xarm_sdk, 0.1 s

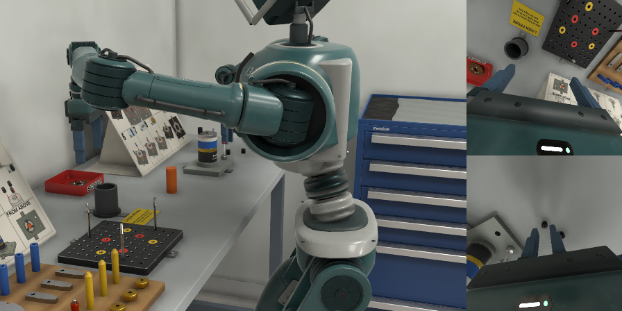R 247 -626 51, -1 0 -100, -39 -92 0, 22. L 483 21 188, 0 0 -100, 0 100 0, 110. Base. Camera 28 1324 570, 10 -95 -28, -99 -10 1
right.set_servo_cartesian([247.1, -625.6, 50.9, 180.0, 0.6, -22.9])
right.set_gripper_position(174)
left.set_servo_cartesian([483.0, 21.0, 188.0, -180.0, 0.1, -179.9])
left.set_gripper_position(850)
base.move(0.0, 0.0, 0.0)

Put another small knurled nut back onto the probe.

right.set_servo_cartesian([246.4, -626.9, 49.6, 179.9, 0.1, -20.8])
left.set_servo_cartesian([483.0, 21.2, 187.6, -180.0, 0.0, -179.9])
